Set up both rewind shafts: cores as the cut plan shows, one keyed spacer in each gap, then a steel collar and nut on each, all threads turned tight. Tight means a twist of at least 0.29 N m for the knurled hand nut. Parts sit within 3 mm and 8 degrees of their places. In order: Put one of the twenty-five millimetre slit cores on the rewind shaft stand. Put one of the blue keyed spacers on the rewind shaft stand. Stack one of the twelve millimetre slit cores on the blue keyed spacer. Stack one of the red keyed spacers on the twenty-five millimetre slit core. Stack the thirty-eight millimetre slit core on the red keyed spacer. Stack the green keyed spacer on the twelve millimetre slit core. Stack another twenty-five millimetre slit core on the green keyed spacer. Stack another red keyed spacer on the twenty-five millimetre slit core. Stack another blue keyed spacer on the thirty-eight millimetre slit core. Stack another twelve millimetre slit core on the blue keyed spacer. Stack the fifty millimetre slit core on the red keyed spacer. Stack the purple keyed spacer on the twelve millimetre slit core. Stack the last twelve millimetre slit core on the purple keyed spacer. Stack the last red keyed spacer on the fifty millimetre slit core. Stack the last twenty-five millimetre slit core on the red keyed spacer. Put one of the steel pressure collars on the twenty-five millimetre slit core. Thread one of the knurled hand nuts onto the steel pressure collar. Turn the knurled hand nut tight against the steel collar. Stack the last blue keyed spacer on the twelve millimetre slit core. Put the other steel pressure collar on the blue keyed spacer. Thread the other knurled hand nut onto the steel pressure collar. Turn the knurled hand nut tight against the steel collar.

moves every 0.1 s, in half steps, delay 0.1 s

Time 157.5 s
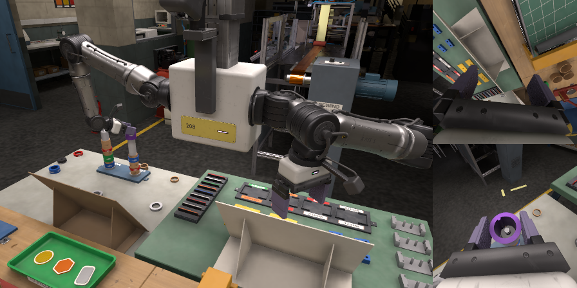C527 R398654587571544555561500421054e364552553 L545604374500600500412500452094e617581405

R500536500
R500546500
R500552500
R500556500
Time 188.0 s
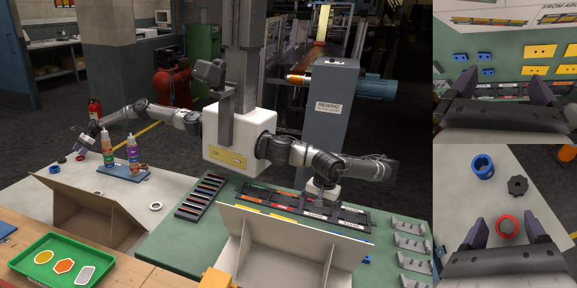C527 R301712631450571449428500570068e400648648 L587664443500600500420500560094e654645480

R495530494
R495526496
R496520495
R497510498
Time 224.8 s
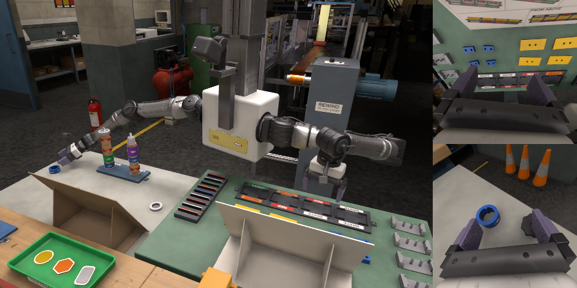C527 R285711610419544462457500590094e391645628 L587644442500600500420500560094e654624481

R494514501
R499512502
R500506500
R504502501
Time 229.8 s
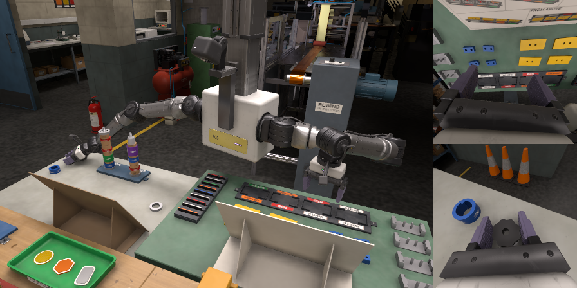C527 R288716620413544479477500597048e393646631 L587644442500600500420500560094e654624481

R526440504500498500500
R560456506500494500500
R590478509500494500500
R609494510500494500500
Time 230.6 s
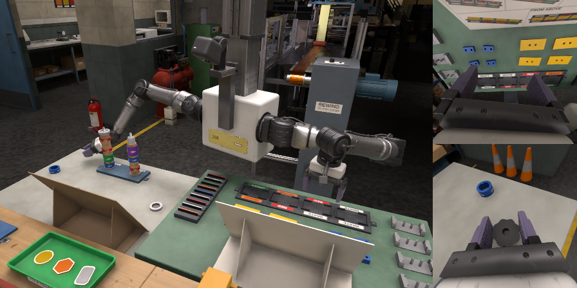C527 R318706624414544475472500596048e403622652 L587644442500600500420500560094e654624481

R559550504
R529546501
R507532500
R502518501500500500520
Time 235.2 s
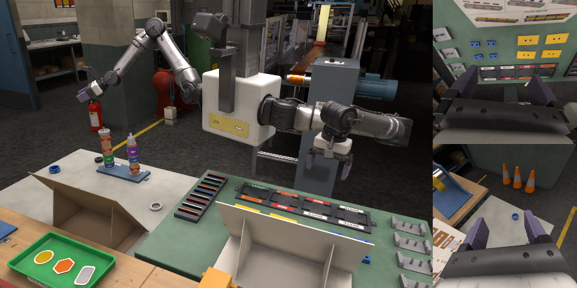C527 R332618604414544473470500595068e427542642 L587623442500600500420500560094e654604481

hold
hold
R499512504505484489496
R500526510509468477500
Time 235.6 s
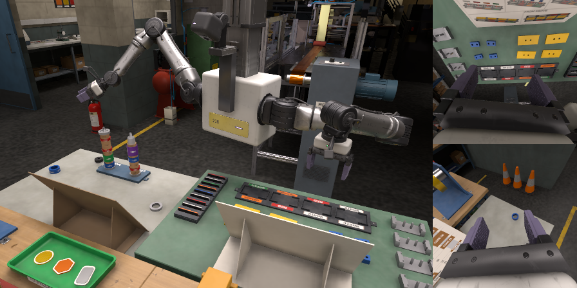C527 R332618604414544473470500595068e427543642 L587624442500600500420500560094e654604481

R503540517515456469500
R504548518519450464500
R505566521524448463500
R505582524528448466500
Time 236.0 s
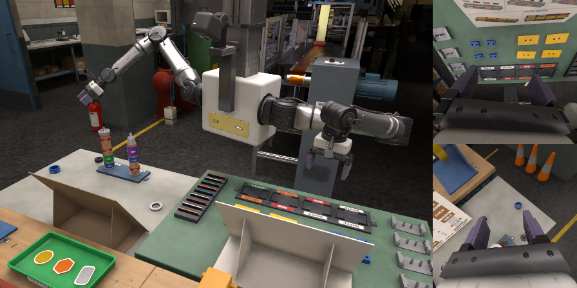C527 R333625607434562457445500584064e428556655 L587624443500600500420500560094e654604481

R505600524530446470500
R506608526533446472500
R504614528535448476500
R503616530537450480500
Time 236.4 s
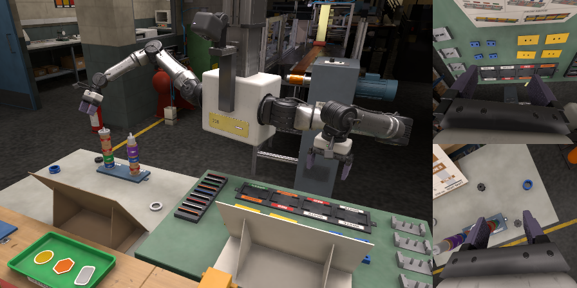C527 R333644612468583454418500557064e419573659 L587624442500600500420500560094e654604481

R502620531537452483500
R502618531537454487500
R500616530536456492500
R499616529534460495500
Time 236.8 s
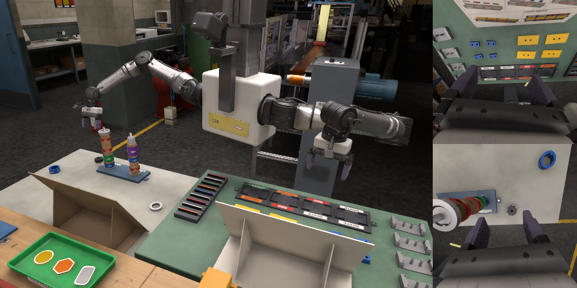C527 R334668618492595470403500525064e407586653 L587624442500600500420500560094e654604481

R497616528531464498500
R497616525528468498500
R496614522523474499500
R497608515516480502500
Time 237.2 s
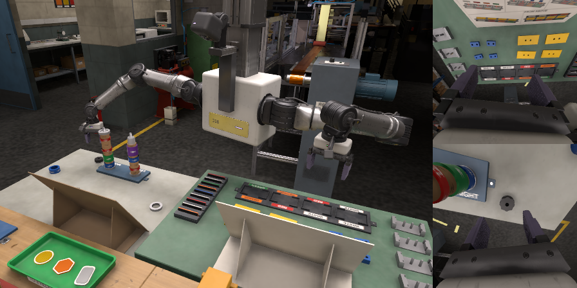C527 R333692624501600491400501498064e399602646 L587624442500600500420500560094e654604481

R497590510510488503500
R499566504508494503500
R498536503503498502500
hold
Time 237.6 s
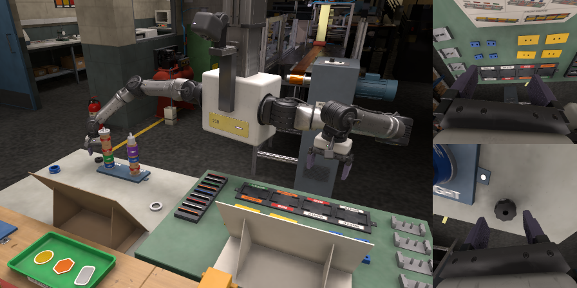C527 R333711626501600500401501488064e396616641 L587624442500600500420500560094e654604481

hold
hold
R498512499500500500497
R500524500
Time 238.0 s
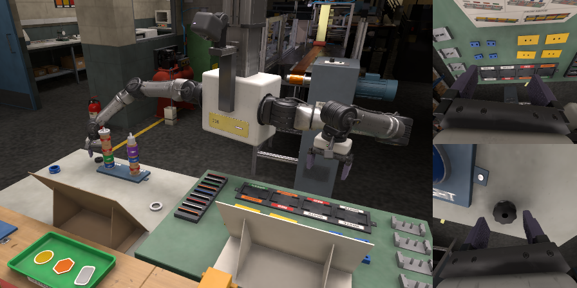C527 R333712626501600500401501488064e396617641 L587624442500600500420500560094e654604481

R500530500
R499528502
R499524502
R499520502500500503473
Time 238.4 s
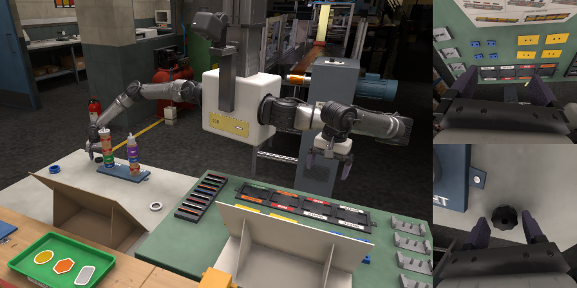C527 R333718626501600500401501487061e396622639 L587624442500600500420500560094e654604481

hold
R500504500500500500500
hold
R499494502
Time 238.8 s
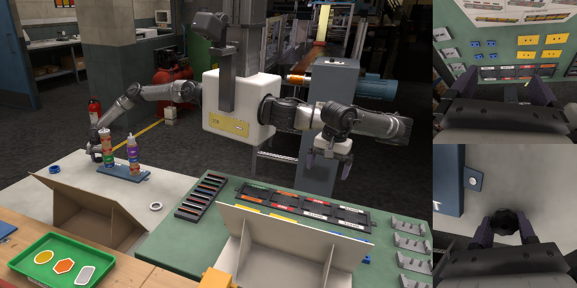C527 R333720627500600500401500487046e396624638 L587624442500600500420500560094e654604481

R500468500
R500434500500498500500
R504404495500492500500
R510388490500484500500
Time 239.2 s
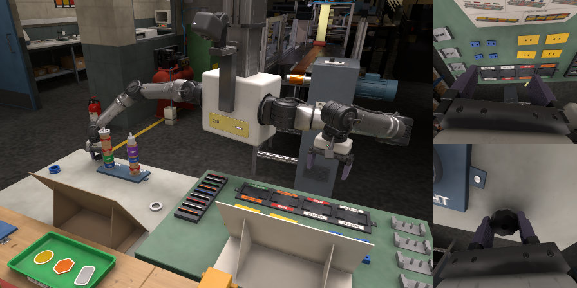C527 R333714627500600500401500487046e396618641 L587624442500600500420500560094e654604481

R517384480500478500500
R523384475498472499500
R526386472500468497500
R527386473500466497500
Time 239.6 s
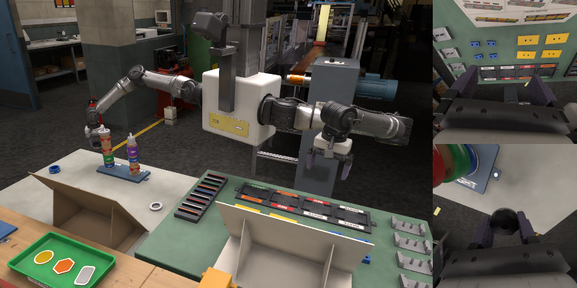C527 R336692623499600500404500473046e400599647 L587624442500600500420500560094e654604481

R530388470500464500500e532432524
R533388465500460500500
R538394461498458499500
R542400456500454497500
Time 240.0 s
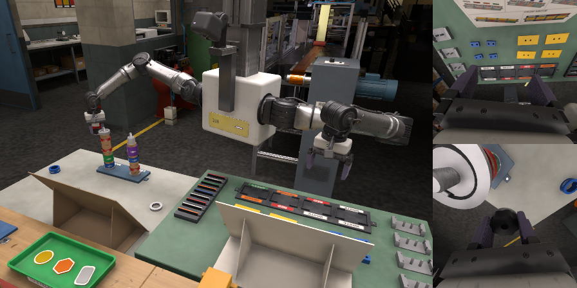C527 R342668617499600500414500449046e406584652 L587624442500600500420500560094e654604481

R548408448498452499500
R551424443500452500500
R548464451500462500500
R535500462498476499500
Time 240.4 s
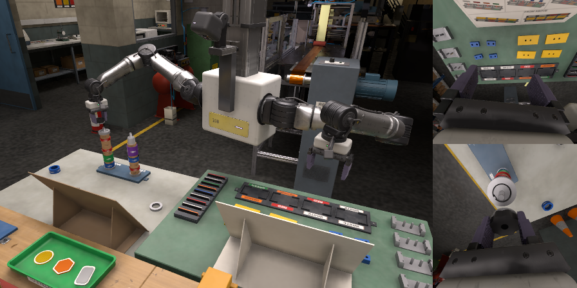C527 R352650607500600500434500425046e412575654 L587624442500600500420500560094e654604481

R519514477498488499500
hold
hold
hold
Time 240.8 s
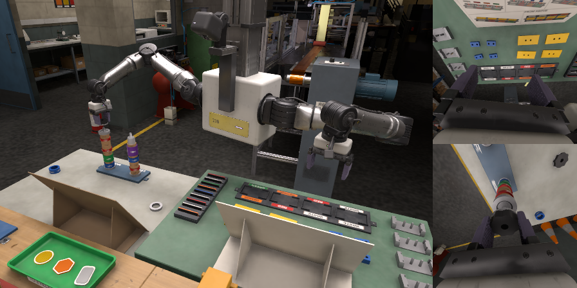C527 R357651602500600500443500418046e413575654 L587624442500600500420500560094e654604481

R500516500
R500532500
R500528500
hold
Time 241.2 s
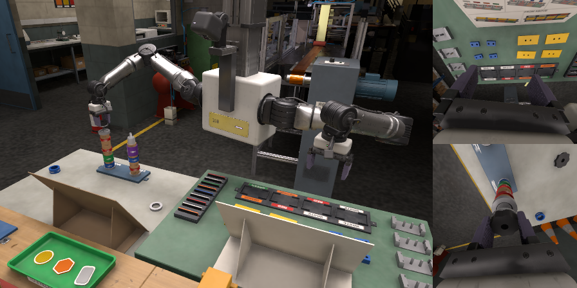C527 R357654602500600500443500418046e412576654 L587624442500600500420500560094e654604481

hold
hold
R500502500
R500506500
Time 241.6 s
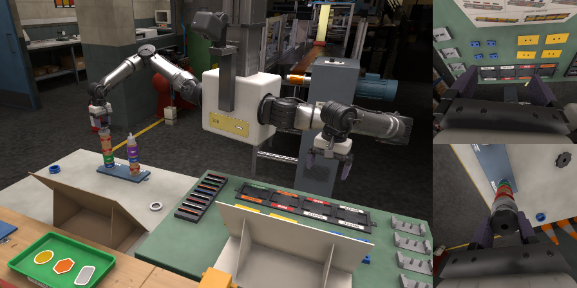C527 R357655602500600500443500418046e411576654 L587624442500600500420500560094e654604481

R500510500
R500510500
R500512500
R500514500
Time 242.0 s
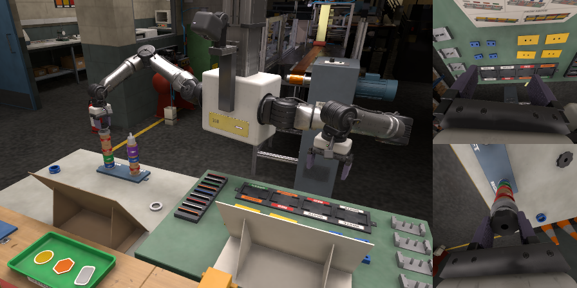C527 R356657602500600500443500418046e411577654 L587624443500600500420500560094e654604481

R500512500
R500510500
R501508498
hold
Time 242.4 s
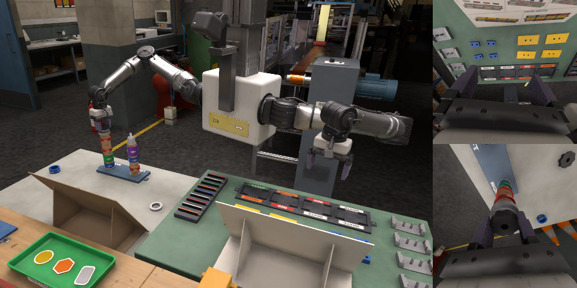C527 R357659603500600500443500418046e410578653 L587624443500600500420500560094e654604481

hold
R501504498500546500500
R501504498500592500500
R501504498500616500500
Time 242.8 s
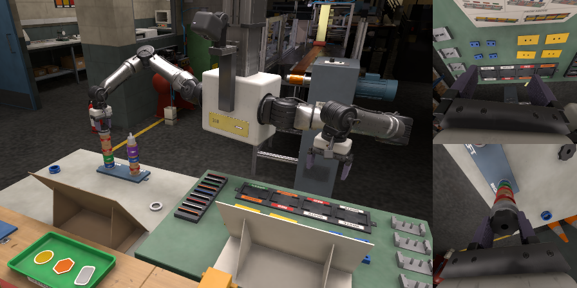C527 R357659603500600500428500430046e410577653 L587624443500600500420500560094e654604481

R500504497500618500500
R500504497500618500500
R500504497500618500500
R498504496498618499500
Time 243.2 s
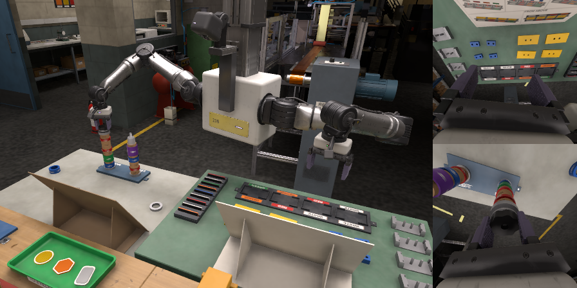C527 R357659603500600500400500505046e410574651 L587624443500600500420500560094e654604481

R497504498498618499500
R497504498498618499500e495492489
R497504498500618500500
R495504496500618500500
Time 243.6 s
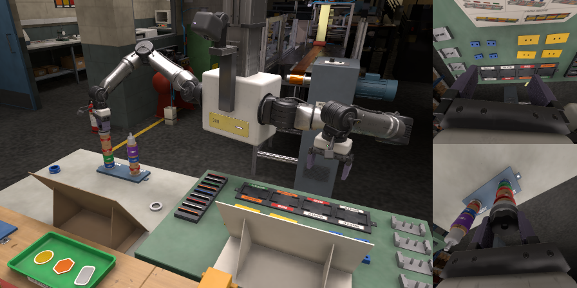C527 R357659603500600500436500577046e410571649 L587624443500600500420500560094e654604481

R494504498499618502500
R494504498499618502500
R494504498499620502500
R494504501499618502500
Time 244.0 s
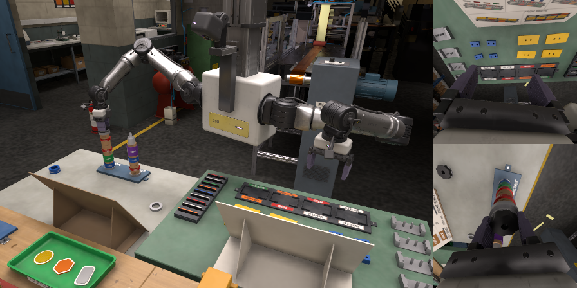C527 R357659602500600500513500599046e409567646 L587624442500600500420500560094e654604481

R494504501499618502500
R494504501499618502500
R494504501499618502500
R496504502499618502500e492478467
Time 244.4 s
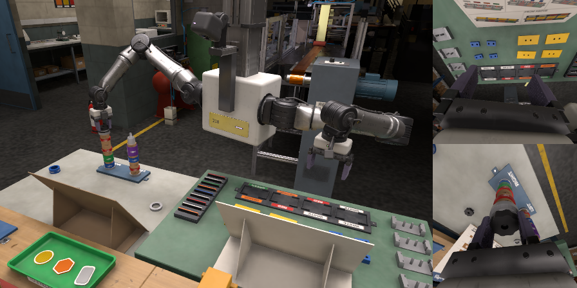C527 R357659602500600500581500558046e408562640 L587624442500600500420500560094e654604481

R496504502499618502500
R496504502500620500500
R498506503500612500511
R498506503502572501500
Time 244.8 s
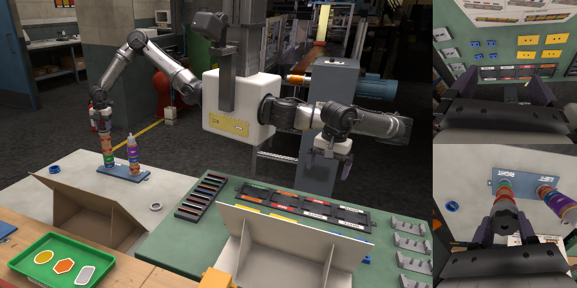C527 R357659602500600500598500479046e407556632 L587624442500600500420500560094e654604481

R498506503502530501500
hold
hold
R500502500
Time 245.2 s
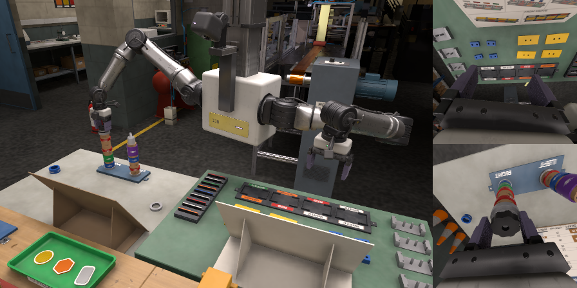C527 R357660603500600500591500458056e406554628 L587624442500600500420500560094e654604481

R501498498500492500500
R500498500500454500500
R500500500500410500500
R500500500500386500500
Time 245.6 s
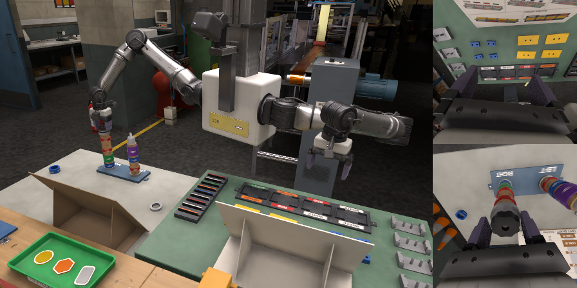C527 R356660602500600500598500478057e406555629 L587624442500600500420500560094e654604481

R500500500500382500500
R500500500500380500500e507536548
R500502500500380500500
R500502500500380500500
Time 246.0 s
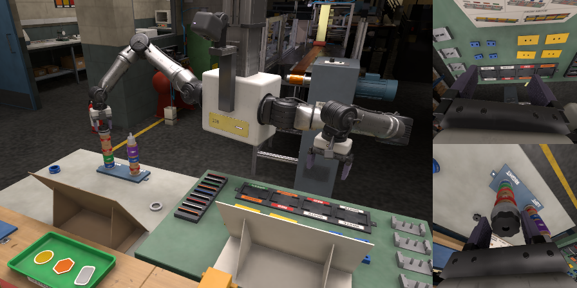C527 R357660602500600500581500558057e408561639 L587624442500600500420500560094e654604481

R500500500500382500500
R500500500500382500500
R500500500500380500500
R500500500500380500500
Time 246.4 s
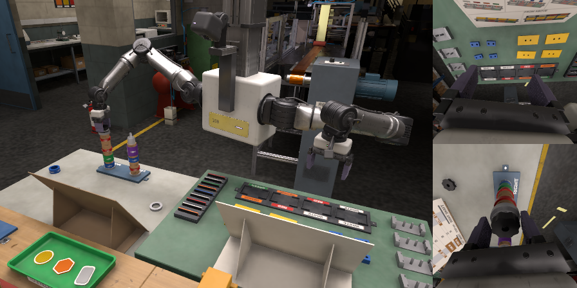C527 R357660602500600500511500599057e408567645 L587624442500600500420500560094e654604481

R500500500500380500500
R500500500500382500500
R500502500500382500500
R500500500500380500500
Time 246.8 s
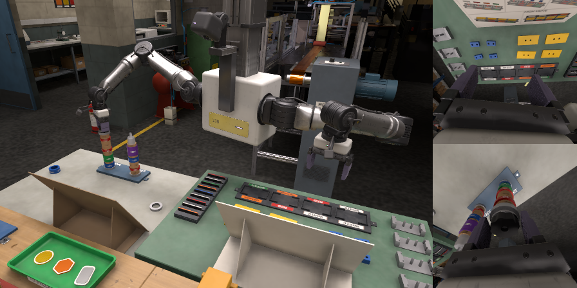C527 R357660602500600500433500574057e409572649 L587624442500600500420500560094e654604481

R500500500500380500500
R502500501500380500500
R502502501500382500500
R500500500500382500500
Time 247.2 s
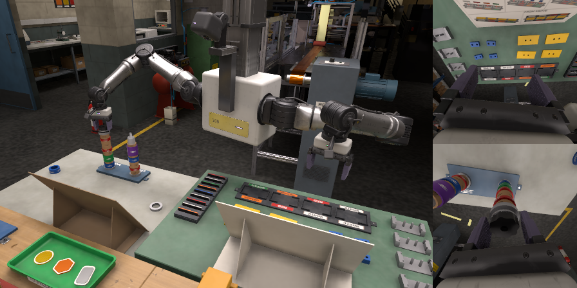C527 R357660602500600500400500498057e409575651 L587624442500600500420500560094e654604481

R500500500500380500500
R500500500500380500500
R500500500500380500500
R500500500500380500500
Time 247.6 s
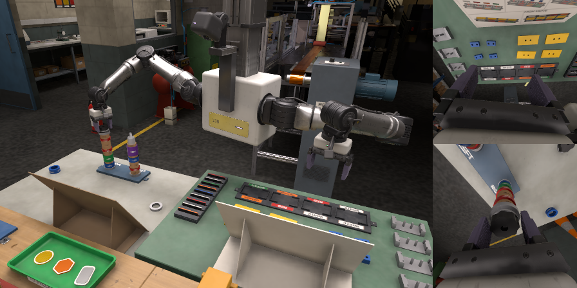C527 R357660602500600500435500424057e410577653 L587624442500600500420500560094e654604481

R500500500500380500500
R500500500500382500500
R498500499500388500477
R500500500500428500500
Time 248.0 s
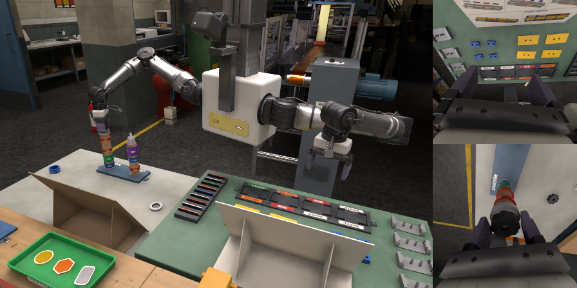C527 R357660602500600500513500401057e410579654 L587624442500600500420500560094e654604481

R500500500500470500500
hold
hold
hold
